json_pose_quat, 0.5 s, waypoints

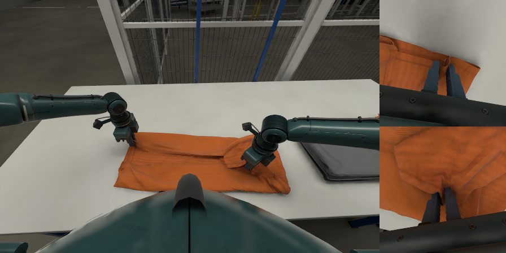R 366 -225 838, 1 1 -100, 57 -82 0, 11. L 483 246 827, -1 1 -100, 100 3 0, 14. Base. Head 0 48. Camera 108 0 1343, 67 0 -74, 0 -100 0
{"right": {"position": [0.366, -0.225, 0.838], "rotation": [0.002, -0.954, -0.299, -0.005], "gripper": 0.011}, "left": {"position": [0.483, 0.246, 0.827], "rotation": [0.004, -0.697, -0.717, 0.000], "gripper": 0.014}, "base": [0.000, 0.000, 0.000], "head": [-0.002, 0.839]}

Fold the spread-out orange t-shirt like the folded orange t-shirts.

{"right": {"position": [0.358, -0.222, 0.841], "gripper": 0.028}, "left": {"position": [0.472, 0.246, 0.828], "gripper": 0.031}, "head": [-0.003, 0.839]}
